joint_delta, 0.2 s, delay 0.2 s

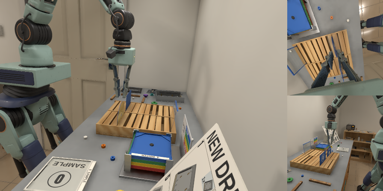R joints 8 25 -3 116 7 41 -107, 453 -65 971, 0 6 -100, -100 -2 0, 17. Torso joints 411. Base. Camera 628 -742 1178, -11 95 -29, 99 14 7

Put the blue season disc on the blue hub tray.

R501527505505503468499500 B500500500
